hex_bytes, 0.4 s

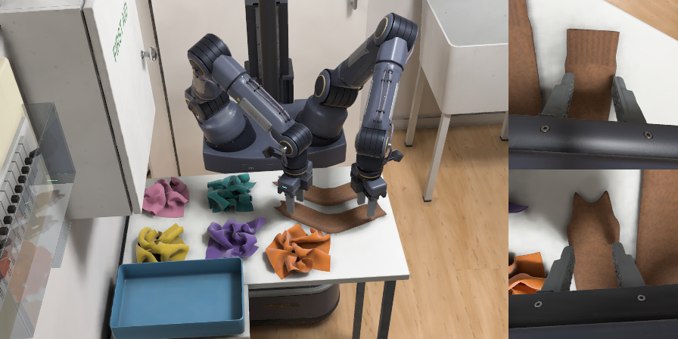R 51 1250 1266, 0 100 0, 53 0 85, 42. L 242 1250 1244, 0 100 0, 37 0 -93, 42. Base. Camera 2169, -3 66 75, 100 5 0

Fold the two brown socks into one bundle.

8027FC8E18008008009E38078008DD8008008009D7800800800
